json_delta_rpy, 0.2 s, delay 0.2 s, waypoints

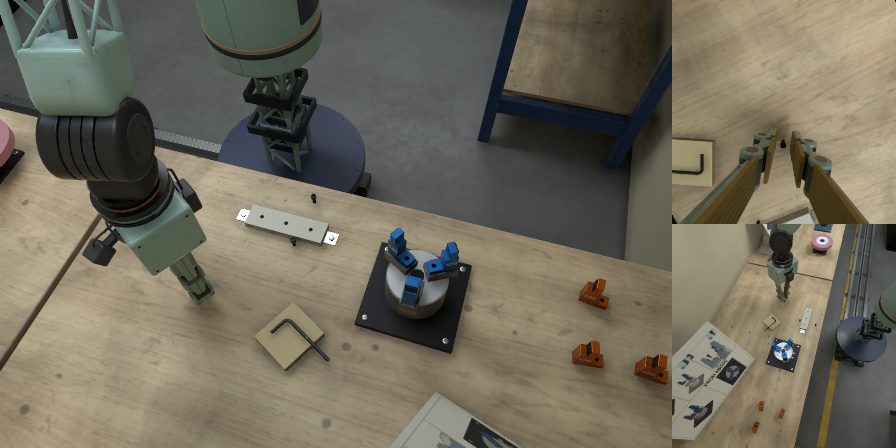R 219 -738 44, 0 0 -100, -85 53 0, 22. Camera 582 -992 778, -22 48 -85, 94 32 -6

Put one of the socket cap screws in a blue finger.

{"arm": {"position": {"x": 1.0, "y": 0.3, "z": -6.1}, "rotation": {"roll": -0.2, "pitch": 0.0, "yaw": 0.1}}}
